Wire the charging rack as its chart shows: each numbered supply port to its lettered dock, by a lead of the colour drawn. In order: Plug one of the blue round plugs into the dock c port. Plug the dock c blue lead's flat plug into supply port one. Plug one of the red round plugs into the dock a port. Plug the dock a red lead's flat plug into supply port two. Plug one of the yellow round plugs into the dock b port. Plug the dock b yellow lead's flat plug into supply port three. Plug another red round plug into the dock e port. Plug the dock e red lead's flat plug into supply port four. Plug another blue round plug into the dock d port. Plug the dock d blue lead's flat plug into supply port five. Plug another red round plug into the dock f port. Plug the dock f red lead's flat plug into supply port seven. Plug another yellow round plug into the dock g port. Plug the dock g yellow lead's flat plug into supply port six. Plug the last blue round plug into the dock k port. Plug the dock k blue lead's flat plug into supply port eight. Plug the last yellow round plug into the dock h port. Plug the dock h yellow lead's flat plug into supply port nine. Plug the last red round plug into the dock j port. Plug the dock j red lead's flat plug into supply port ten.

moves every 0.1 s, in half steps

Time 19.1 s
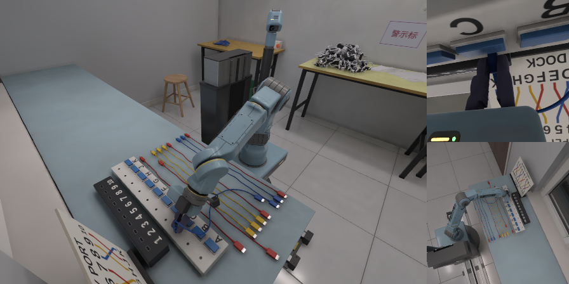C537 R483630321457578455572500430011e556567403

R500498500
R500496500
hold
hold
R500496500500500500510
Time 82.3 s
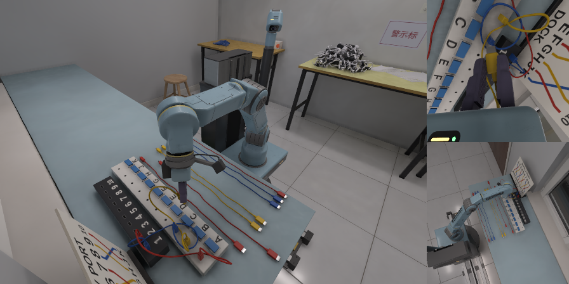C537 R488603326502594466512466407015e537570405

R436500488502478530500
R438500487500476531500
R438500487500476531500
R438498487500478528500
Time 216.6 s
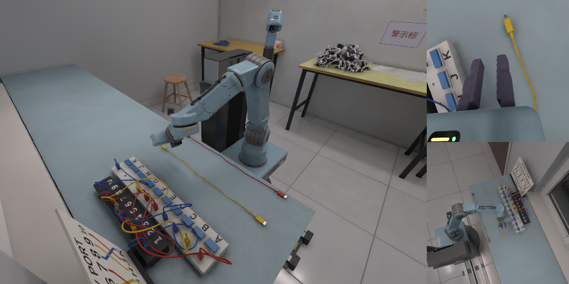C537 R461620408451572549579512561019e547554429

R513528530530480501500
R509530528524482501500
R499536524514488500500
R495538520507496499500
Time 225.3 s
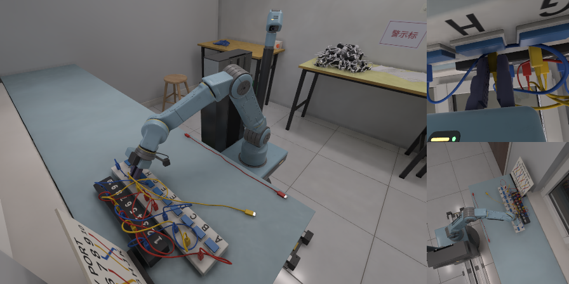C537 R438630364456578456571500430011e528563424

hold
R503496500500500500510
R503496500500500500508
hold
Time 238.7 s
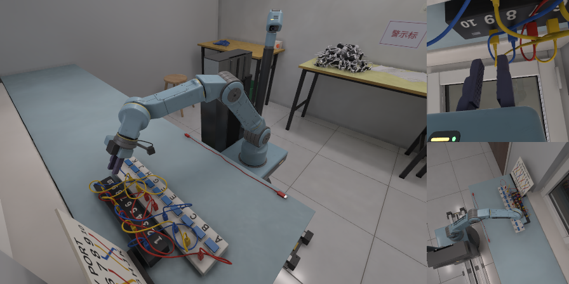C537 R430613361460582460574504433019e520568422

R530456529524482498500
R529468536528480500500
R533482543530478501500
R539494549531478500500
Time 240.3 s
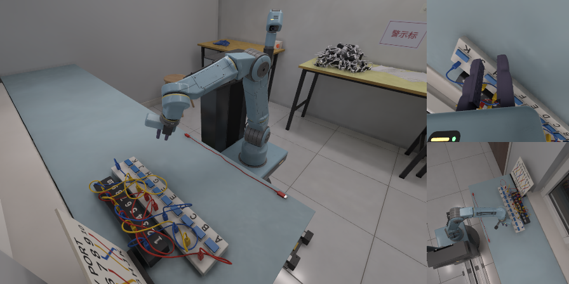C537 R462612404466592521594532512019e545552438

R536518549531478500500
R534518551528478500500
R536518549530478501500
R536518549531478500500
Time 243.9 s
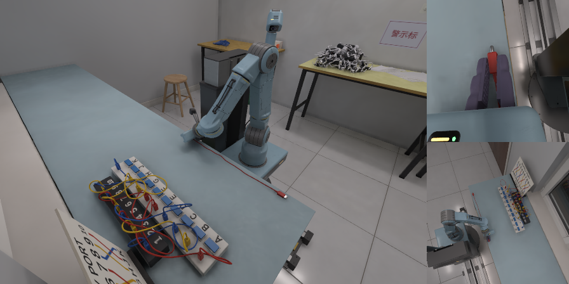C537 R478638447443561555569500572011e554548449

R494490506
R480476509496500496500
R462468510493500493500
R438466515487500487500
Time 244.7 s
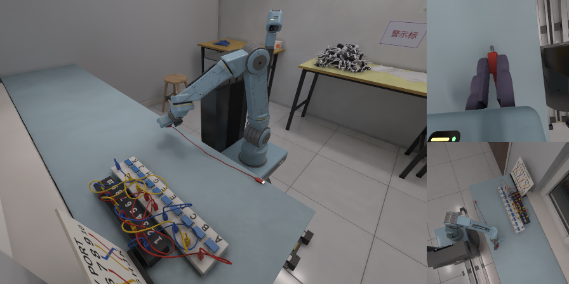C537 R453626452457580541571501571011e547549450

R452474475474514492500
R471476461473520496500
R484476451473524499500
R488476446473526499500
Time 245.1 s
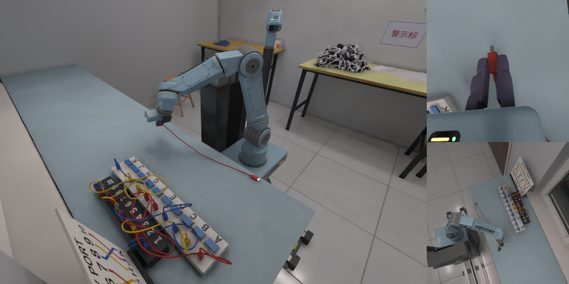C537 R447621443465589530581512557011e540551447

R488476444473526499500
R487476445473526499500
R487476445473526499500
R488476446473526499500
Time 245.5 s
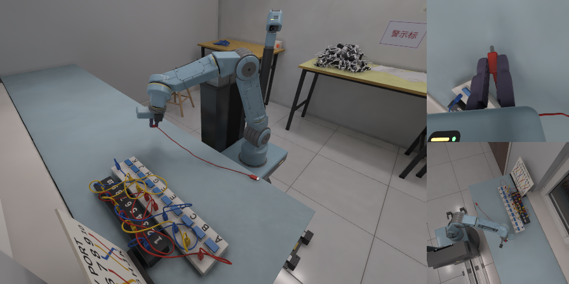C537 R444615430471594518591521537011e537553443

R488474446472526500500
R487476445475526500500
R487476445475526500500
R487476445472526500500
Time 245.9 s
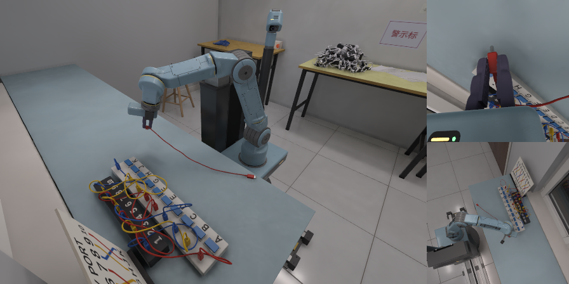C537 R442610420473596506595526516011e533555440

R485474446472526500500
R487474445473526499500
R490478445473524499500
R492484442472526500500
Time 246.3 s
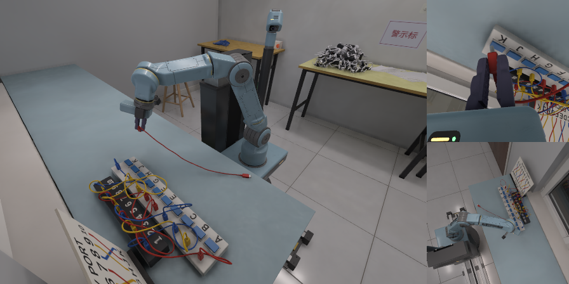C537 R439604406473596489596526488011e530557438

R497488441473526502500
R502494438473526499500
R505498441473524499500
R505500441473526502500
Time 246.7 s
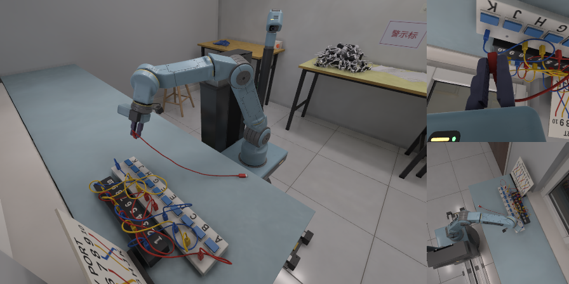C537 R439603393469592475591521465011e530558435

R504502442473526502500
R497512449473526499500
R490524459473526499500
R483534469472524500500
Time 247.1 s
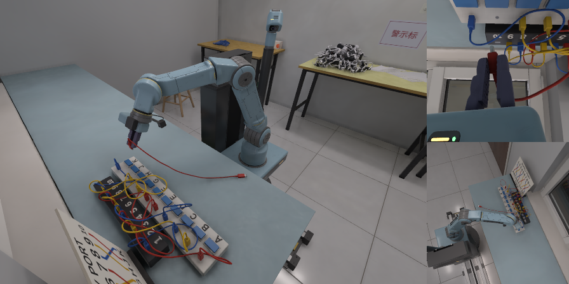C537 R438607382464586464582511444011e531558432

R479540473475524500500
R476544476477522500500
R477546475482518502500
R476546476489512500500
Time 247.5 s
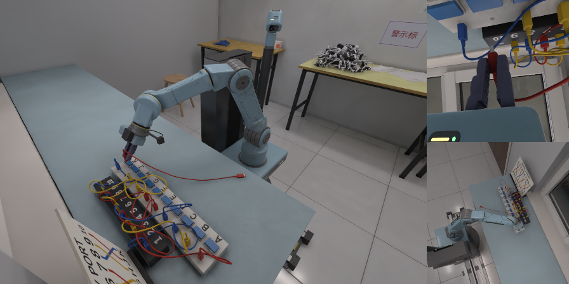C537 R433617376457580457573502431011e529560430

R479544476
R483534483
R490522490499500501500
R494510497
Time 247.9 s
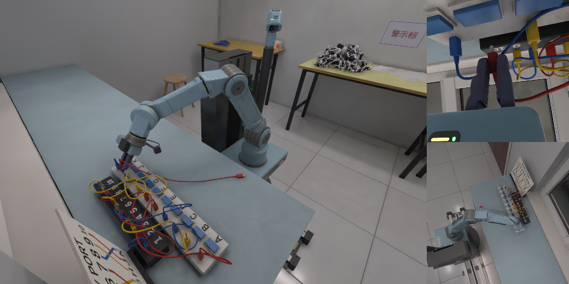C537 R429623373457579456572501430011e524564427

R499504499
hold
hold
hold
R500508500497500500500
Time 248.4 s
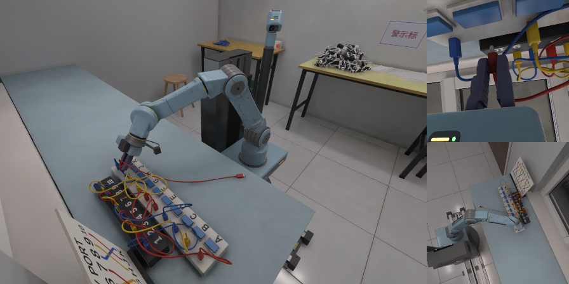C537 R429623373457579456572501431011e524564426

R501518501
R501522501497502500500
R501518499
R500520500
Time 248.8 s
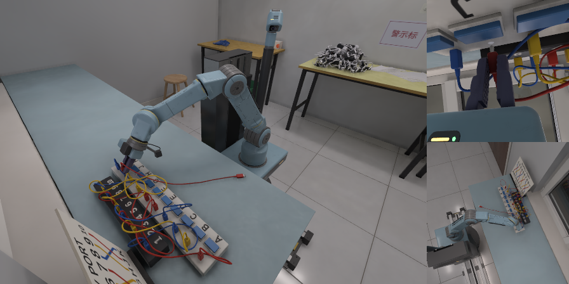C537 R429627373456578455571499430011e523564427

R500520500
R500522500
R500524500
R500522500501500499500
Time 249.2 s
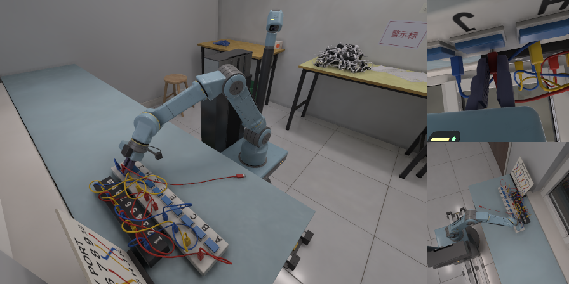C537 R429629373455577454571500430011e522564427

hold
hold
R500504500
R500498500
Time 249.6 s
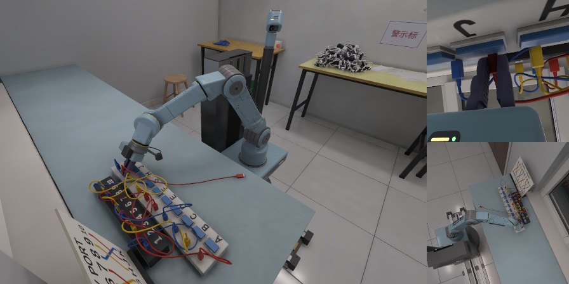C537 R429630373456577455571500430011e522564427

R500496500
hold
hold
R500496500500500500510
R500496500500500500508
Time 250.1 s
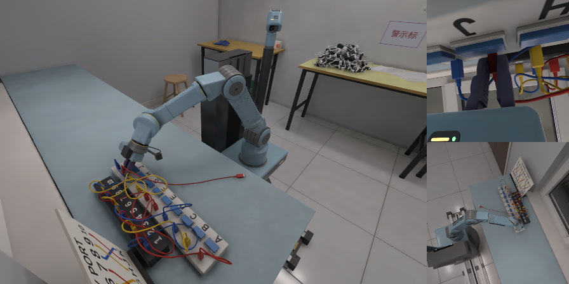C537 R429630373456578455571500430011e522565427

hold
R501500501
hold
R500502500
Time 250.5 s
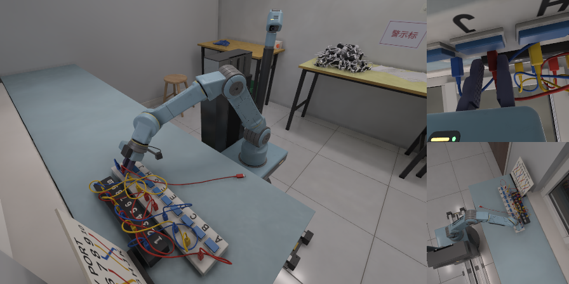C537 R430630373456578455571500430019e523564427

R503498503
R507490507
R517472517
R527454527
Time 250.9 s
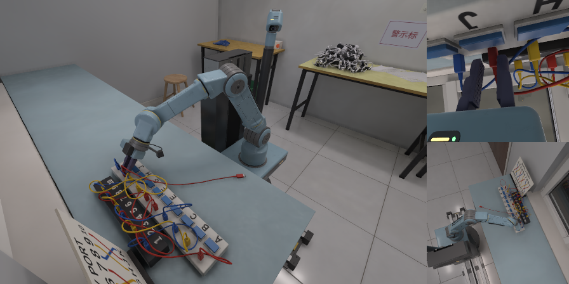C537 R431627375456578455571500430019e525562428

R534442534501500496500
R537440536506504489500
R537442536511508480500
R536446535514510472500
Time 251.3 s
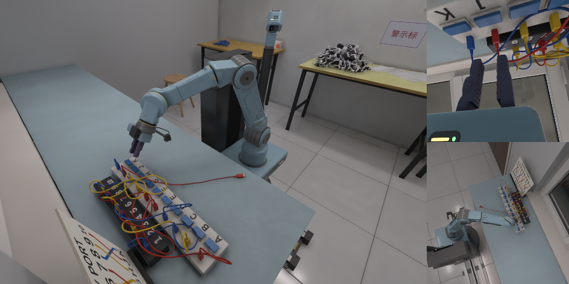C537 R439614383461583459569497428019e533557433

R541456529515510467500
R551470516517510469500
R561484504518512467500
R571494494517512466500
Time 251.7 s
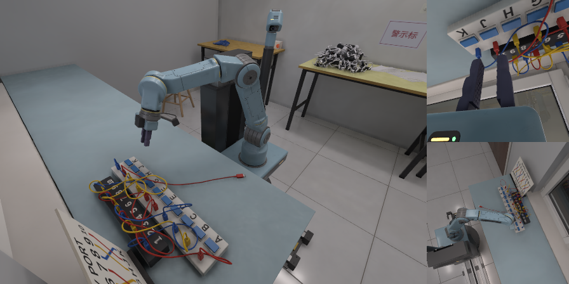C537 R450607387479594472561490422019e536556433

R575500489517512466500
R576502488517510466500
R575508486518510464500
R573514488519512466500
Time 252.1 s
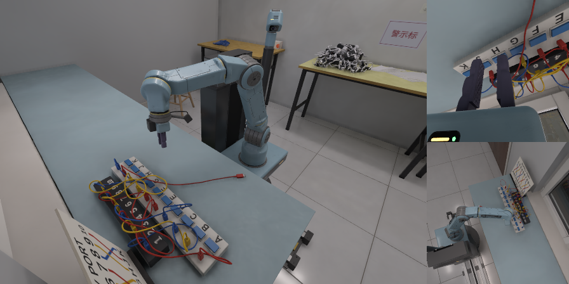C537 R467607385502599485551486415019e538557430

R573520488518512467500
R572524489517510466500
R571526488517510466500
R572526487517510466500
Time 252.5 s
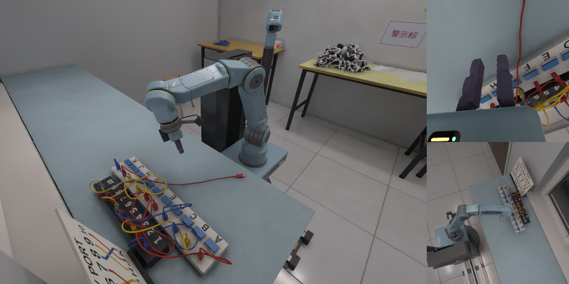C537 R482612382525597496540486409019e539558426

R575524486517510466500
R571524488517512466500
R571522488517512466500
R572522487518510467500
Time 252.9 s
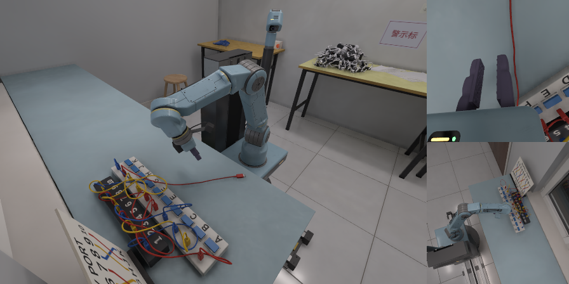C537 R498617380549587504528489405019e539559423

R572522487517510469500
R571522488517512466500
R569522489517512466500
R569522487515510467500
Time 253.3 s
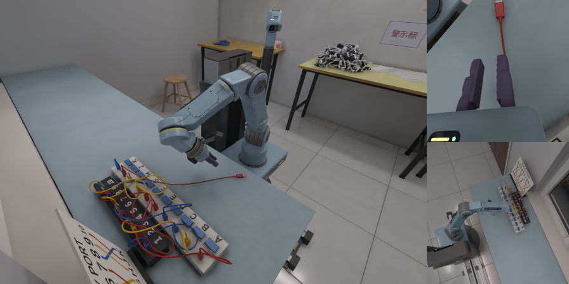C537 R513622377569572509518495402019e540560419

R561526489512510473500
R548534494510506482500
R533536498504502490500
R520532500
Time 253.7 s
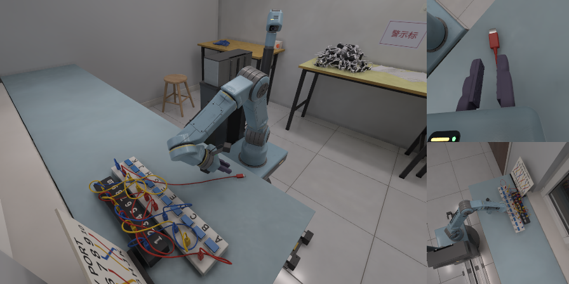C537 R524629376579560510513500401019e541562416

R510520501
hold
hold
hold
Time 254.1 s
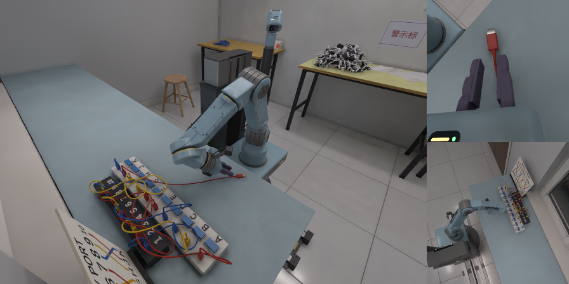C537 R526631376579560510513500401019e541562415

R513506501
R528512503
R535516504
R534518505501500501500
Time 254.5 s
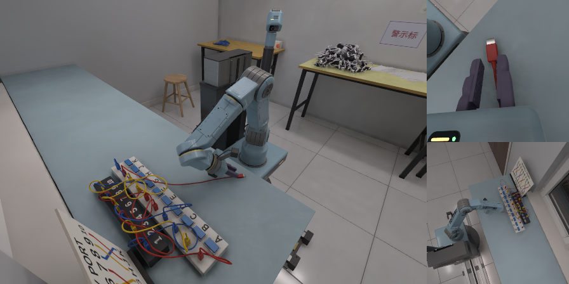C537 R531634376579560510513500401019e544562415

R525518503
R516518501
R507516501
R506510500
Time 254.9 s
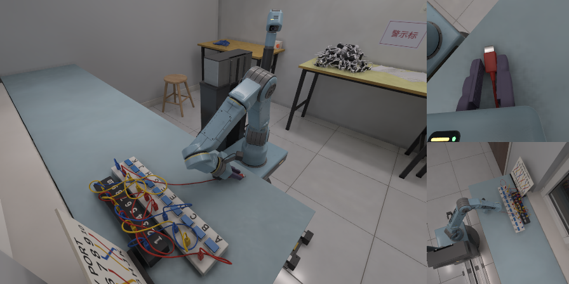C537 R535637377579560511513500401019e547562414

R503506500
hold
hold
R503504500500500500481
hold
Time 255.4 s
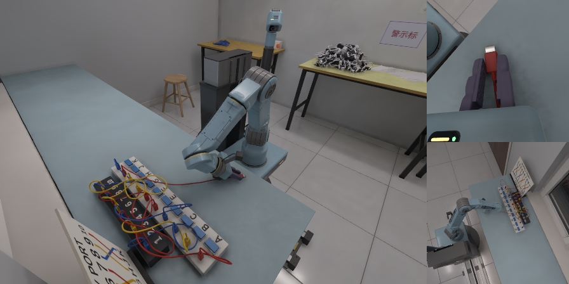C537 R535637377579560510513500401016e547562414

hold
hold
R503500500
R503494500
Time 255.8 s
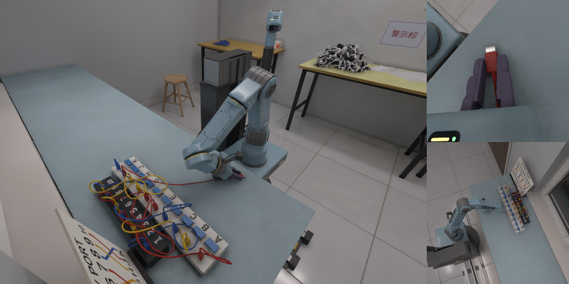C537 R535637377579560510513500401015e547562414

R497482500499500501500
R487468499499498504500
R470458496496496510500
R446456492490494518500
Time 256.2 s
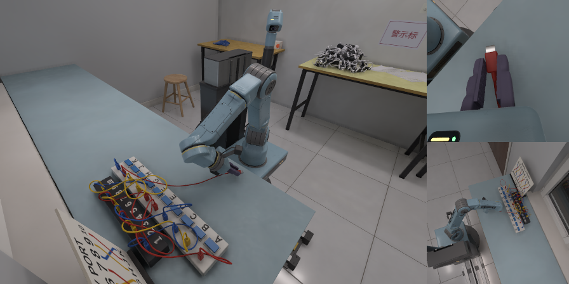C537 R532631376577563511514499401015e547560417

R425456491486492526500
R414456488486488528500
R409456487485488530500
R411456485483490531500
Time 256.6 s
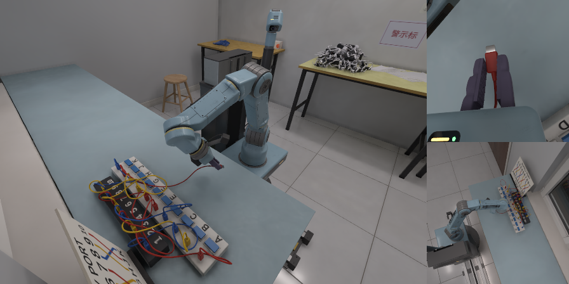C537 R511620374559581508524491403015e543560419

R408456485483488531500
R407456487483488531500
R408456485483490531500
R406454484485488533500
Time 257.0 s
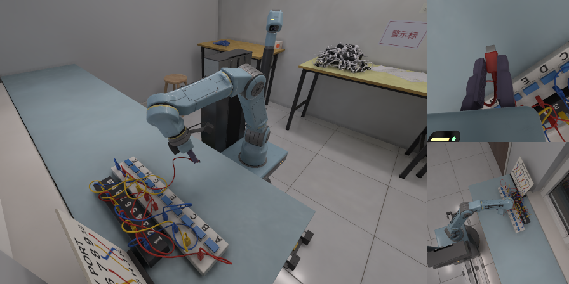C537 R491610371537593501535487407015e538561419

R404460484485488533500
R404470484483490531500
R401480484483490531500
R397492483483488531500
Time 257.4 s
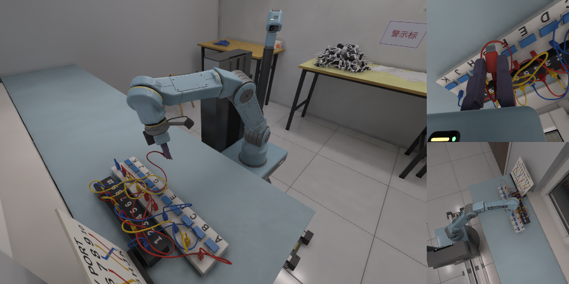C537 R470604367515599492546486412015e530566416

R395498481483488531500
R392502481483488531500
R394502483483488531500
R394502483482490533500
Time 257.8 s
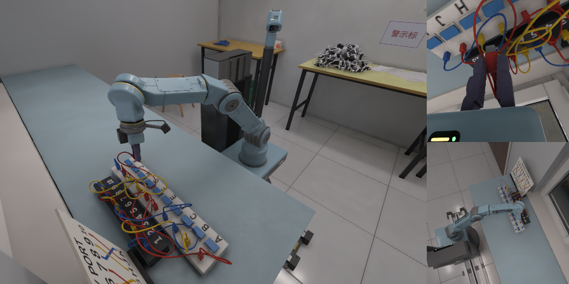C537 R446603364493598481557488419015e518574415

R394500480482490533500
R392500481482488533500
R399506483483488531500
R409514484483490531500
